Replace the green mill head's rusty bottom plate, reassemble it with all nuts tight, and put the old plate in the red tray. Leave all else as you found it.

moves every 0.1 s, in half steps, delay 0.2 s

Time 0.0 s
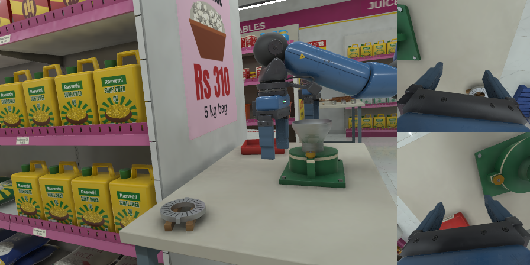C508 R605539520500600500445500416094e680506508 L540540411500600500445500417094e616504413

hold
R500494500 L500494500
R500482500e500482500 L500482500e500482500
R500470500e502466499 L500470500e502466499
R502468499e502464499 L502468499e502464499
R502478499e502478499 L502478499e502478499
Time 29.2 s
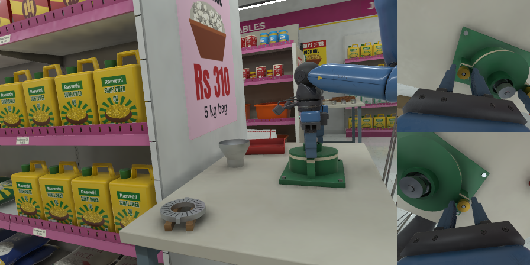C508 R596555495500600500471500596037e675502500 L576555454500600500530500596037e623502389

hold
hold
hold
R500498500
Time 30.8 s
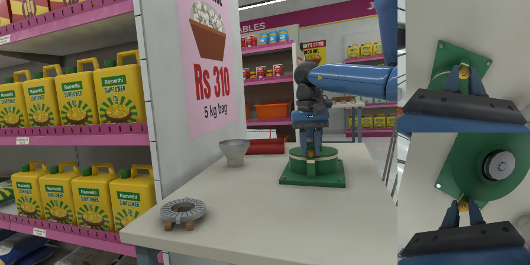C508 R596555495500600500414500449025e675502500 L576555454500600500400500505025e623502389

R500498500500392500500 L500500500498390501500
R502498499500390500500 L500500500498390501500
R502498499500390500500 L500500500500390500500
R502498499500390500500 L502500499500390500500
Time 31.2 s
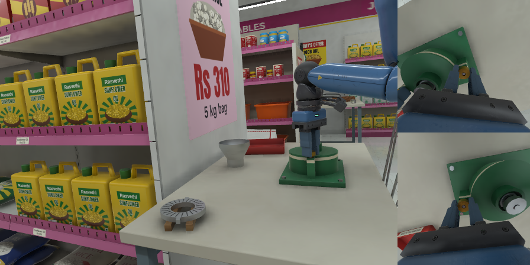C508 R596555495500600500480500402025e675502500 L576555454500600500429500429025e623502389

R502498499500390500500 L502500499500390500500
R502498499500390500500 L502500499500390500500
R500498500500390500500 L500500500500390500500
R500498500500392500500 L500500500500392500500
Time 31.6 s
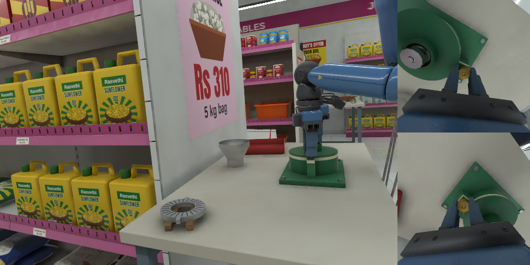C508 R596555495500600500568500426025e676502500 L576555454500600500516500401025e623502389

R502498499500392500500 L502500499500392500500
R502498499500390500500 L502500499500390500500
R502498499500390500500 L502500499500390500500
R502498499500390500500 L502500499500390500500
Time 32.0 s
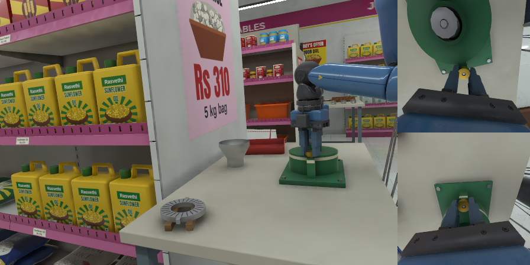C508 R596555495500600500600500490025e676502500 L576555454500600500578500437025e623502389

R500498500500390500500 L500500500500390500500
R500498500500390500500 L500500500500392500500
R500498500500398500500 L500500500500398500500
R500498500500438500500 L500500500500436500500
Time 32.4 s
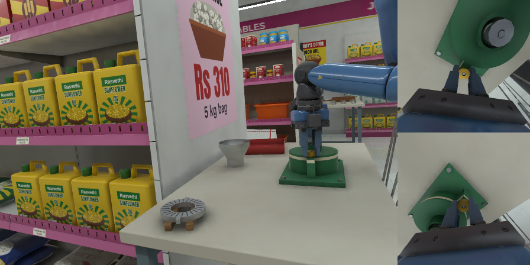C508 R596555495500600500574500568025e676502500 L576555454500600500599500515025e623502389

R500498500500480500500
hold
L500500500500500500500
R500498500500500500512 L500500500500500500512
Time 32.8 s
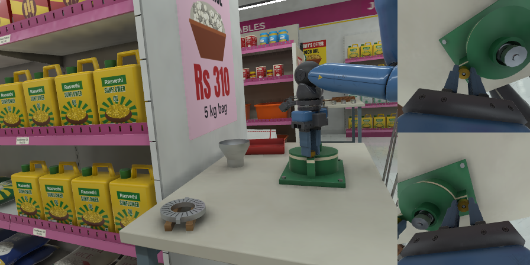C508 R596555495500600500552500585025e675502500 L576555454500600500591500542025e623502389

hold
hold
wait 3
R502500499500508500500 L500500500500508500500
R502500499500546500500 L500500500500546500500
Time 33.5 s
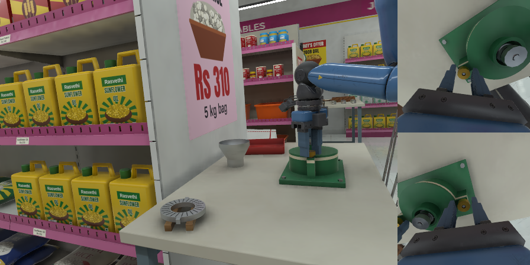C508 R596555495500600500552500585037e675502500 L576555454500600500591500542037e623502389

R500500500500586500500 L502500499500588500500
R500500500500606500500 L502500499500606500500
R500500500500610500500 L500498500500608500500
R500500500500608500500 L500498500500608500500
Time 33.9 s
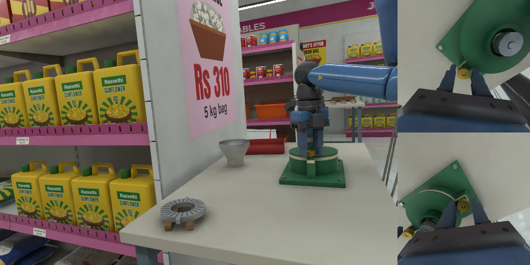C508 R596555495500600500584500554037e676502500 L576555453500600500600500498037e623502389

R500500500500608500500 L500500500500610500500
R500500500500610500500 L500500500500610500500
R500500500500610500500 L500500500500608500500
R500500500500610500500 L500500500500608500500
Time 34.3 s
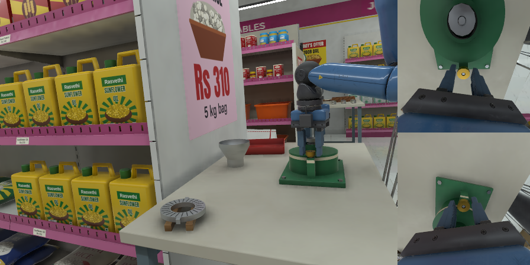C508 R596555495500600500596500474037e676502500 L576555454500600500566500425037e623502389

R500498500500610500500 L500500500500610500500
R500498500500608500500 L500500500500610500500
R500500500500608500500 L500500500500610500500
R500500500500610500500 L500498500498610501500
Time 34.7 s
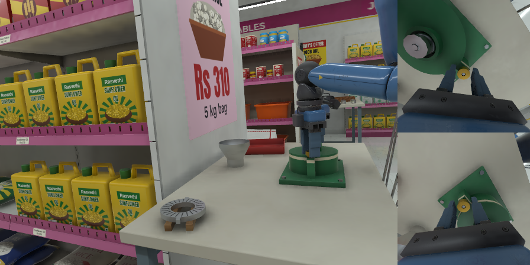C508 R596555495500600500545500411037e676502500 L576555454500600500488500401037e623502389

R500500500500610500500 L500498500498608501500
R500500500498608501500 L500500500500608500500
R500498500498610501500 L500500500500610500500
R502498499500610500500 L500500500500610500500
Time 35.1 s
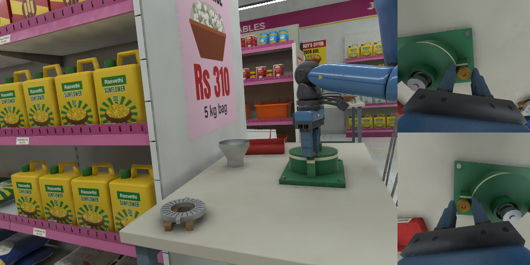C508 R596555495500600500464500407037e675502500 L576555454500600500418500442037e623502389

R500500500500608500500 L500500500500610500500
R500500500500608500500 L500500500500608500500
R500500500500610500500 L500498500500608500500
R500500500500610500500 L500498500500610500500
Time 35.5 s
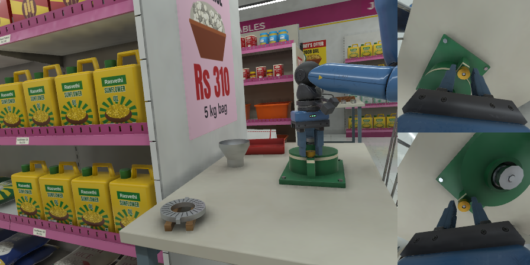C508 R596555495500600500407500464037e675502500 L576555454500600500403500522037e623502389

R500500500500610500500 L500500500500610500500
R500498500500608500500 L500500500500608500500
R500498500500608500500 L500500500500608500500
R500500500501610502500 L500500500500610500500
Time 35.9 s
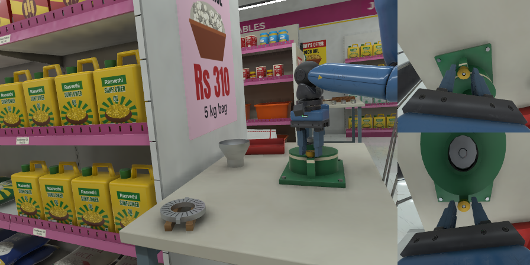C508 R596555495500600500411500546037e675502500 L576555454500600500451500587037e623502389

R500500500501602502500 L500500500500602500500
R500500500500562500500 L502498499500562500500
R500500500500522500500 L502498499500522500500
L500500500
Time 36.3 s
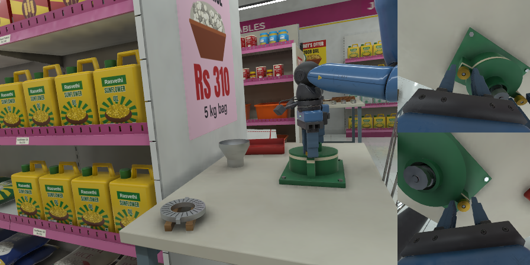C508 R596555495500600500467500595037e676502500 L576555454500600500525500597037e623502389

hold
R502500499500500500477 L500500500500500500477
hold
hold
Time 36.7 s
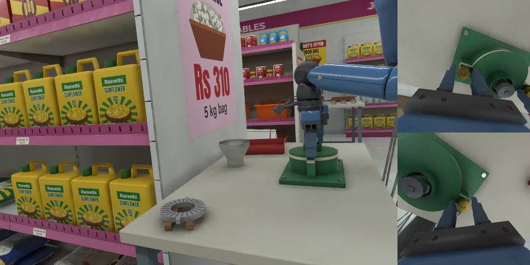C508 R596555495500600500472500596037e676502500 L576555454500600500529500596037e623502389

hold
R499498498
hold
R499498498500492500500 L500500500500492500500
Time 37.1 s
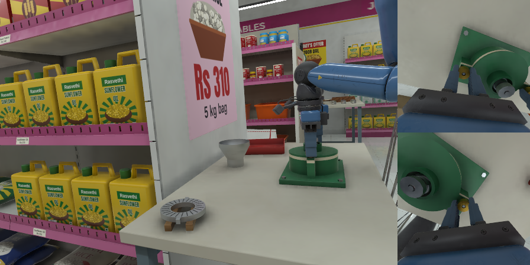C508 R596555495500600500472500596025e676502500 L576555454500600500529500596025e623502389

R499498498500454500500 L500500500500454500500
R499498498500414500500 L500500500500414500500
R499498498500396500500 L500500500500396500500
R499498498500392500500 L500500500500394500500
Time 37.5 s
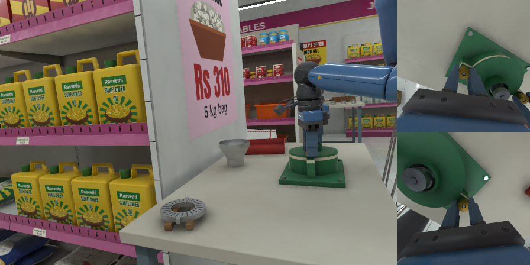C508 R596555495500600500442500581025e676502500 L576555454500600500495500600025e623502389

R499498498500390500500 L500500500500392500500
R499498498500390500500 L500500500500392500500
R499498498502392499500 L500500500500394500500
R501498497502392499500 L500500500500394500500
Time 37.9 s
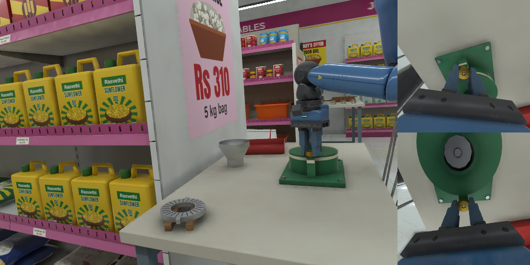C508 R596555495500600500401500512025e676502500 L576555454500600500424500565025e623502389

R501498497500392500500 L500500500498392501500
R501498497500392500500 L500500500498392501500
R501498497500390500500 L500500500500392500500
R501498497500390500500 L500500500500394500500
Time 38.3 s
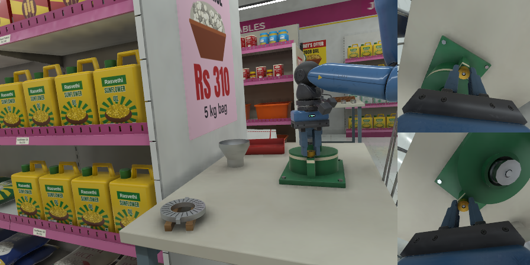C508 R596555495500600500423500436025e676502500 L576555454500600500401500488025e623502389

R501498497502392499500 L500500500500394500500
R502498499502392499500 L500500500500392500500
R502498499500392500500 L500500500500392500500
R502498499502392499500 L500500500500394500500
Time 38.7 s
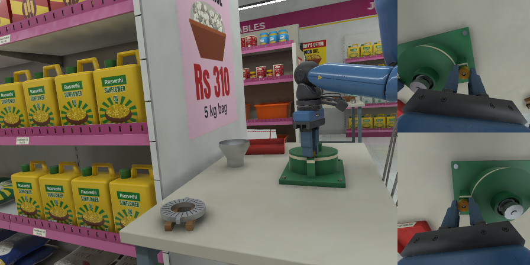C508 R596555495500600500505500400025e675502500 L576555454500600500449500414025e623502389

R502498499502392499500 L500500500500394500500
R502498499500392500500 L500500500500392500500
R502498499502392499500 L500500500500392500500
R502498499502394499500 L501500497500394500500
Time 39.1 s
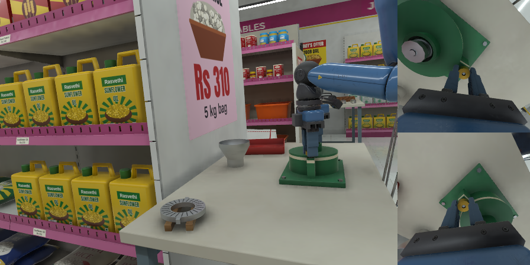C508 R596555495500600500570500428025e675502500 L576555454500600500518500402025e623502389

R500500500500394500500 L501500497500394500500
R500500500500392500500 L500498500500392500500
R500498500500392500500 L500498500500392500500
R500498500500400500500 L500498500500400500500
